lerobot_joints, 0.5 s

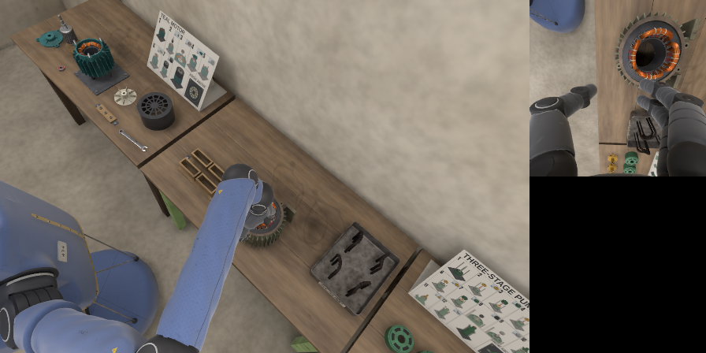R joints 139 35 -128 103 -76 36 130, 741 -257 274, 1 1 -100, 95 32 1, 69, tips 0 -47 177, 15 45 178, -15 45 178. Torso joints 482. Base. Camera 515 -570 1360, 28 38 -88, 88 -46 8
{"j1.pos": 139.3, "j2.pos": 35.4, "j3.pos": -127.9, "j4.pos": 102.9, "j5.pos": -75.6, "j6.pos": 36.0, "j7.pos": 130.3, "grip.pos": 46, "thumb_x.pos": 0.0, "thumb_y.pos": -46.5, "thumb_z.pos": 176.6, "index_x.pos": 15.2, "index_y.pos": 45.4, "index_z.pos": 178.3, "middle_x.pos": -15.2, "middle_y.pos": 45.1, "middle_z.pos": 177.9, "t1.pos": 482.4, "forward.pos": 0.0, "left.pos": 0.0, "turn_left.pos": 0.0}

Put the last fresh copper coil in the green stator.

{"j1.pos": 145.4, "j2.pos": 37.8, "j3.pos": -134.3, "j4.pos": 104.0, "j5.pos": -75.6, "j6.pos": 38.5, "j7.pos": 125.7, "grip.pos": 46, "thumb_x.pos": 0.0, "thumb_y.pos": -46.7, "thumb_z.pos": 176.6, "index_x.pos": 15.2, "index_y.pos": 45.9, "index_z.pos": 178.3, "middle_x.pos": -15.2, "middle_y.pos": 45.5, "middle_z.pos": 177.9, "t1.pos": 481.5, "forward.pos": 0.0, "left.pos": 0.1, "turn_left.pos": 0.0}
